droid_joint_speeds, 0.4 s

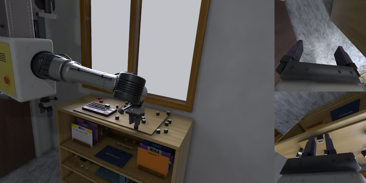R joints 67 85 -91 118 77 -70 -141, 363 -454 857, 0 0 -100, 7 100 0, 29. L joints -18 45 -12 120 36 -87 29, 277 352 694, 0 0 -100, 0 -100 0, 94. Torso joints 314. Base. Camera -394 -975 1326, 79 54 -29, 58 -81 6

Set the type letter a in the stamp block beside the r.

[-0.01, 0.01, 0.00, -0.01, 0.00, 0.01, -0.04, 0.69, 0.00, 0.00, 0.00, 0.00, 0.00, 0.00, 0.00, 0.00, 0.000, 0.000, 0.000, 0.000]
